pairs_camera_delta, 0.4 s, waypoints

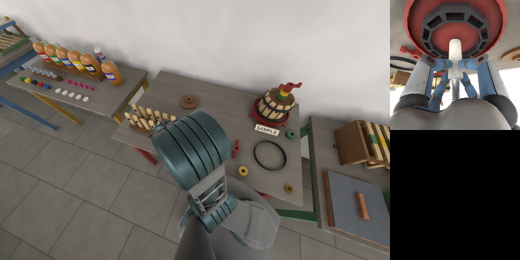R 55 7 707, 45 4 89, -3 -100 6, 30, tips 0 -21 156, 23 0 155, 0 28 159, -26 0 159. Base. Head 36 61. Camera 752, 0 -48 -87

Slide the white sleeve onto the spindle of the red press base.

position x=+3 y=+4 z=+11 rotation rx=+1.2 ry=+0.9 rz=-0.3 grip=-15 thumb thumb_x=+0 thumb_y=+8 thumb_z=-2 index index_x=-12 index_y=+4 index_z=-3 middle middle_x=-1 middle_y=-22 middle_z=-11 ring ring_x=+19 ring_y=+3 ring_z=-9 | base forward=+0 left=+0 turn_left=+0.0 | head pan=-0.1 tilt=-0.1
